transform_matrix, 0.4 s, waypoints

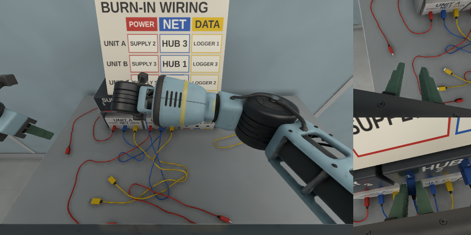R 562 118 147, 61 0 -79, 1 -100 1, 15. L 412 383 204, 30 -10 -95, -34 -94 -1, 28. Base. Head 0 48. Camera 162 0 547, 67 0 -74, 0 -100 0
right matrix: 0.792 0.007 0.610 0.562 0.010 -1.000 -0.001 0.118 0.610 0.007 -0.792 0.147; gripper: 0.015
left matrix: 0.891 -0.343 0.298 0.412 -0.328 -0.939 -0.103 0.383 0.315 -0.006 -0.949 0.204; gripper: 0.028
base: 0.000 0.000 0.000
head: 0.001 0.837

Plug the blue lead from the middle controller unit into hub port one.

right matrix: 0.780 0.007 0.626 0.565 0.009 -1.000 0.000 0.117 0.626 0.005 -0.780 0.145; gripper: 0.000
left matrix: 0.891 -0.343 0.296 0.414 -0.327 -0.939 -0.104 0.383 0.313 -0.004 -0.950 0.203
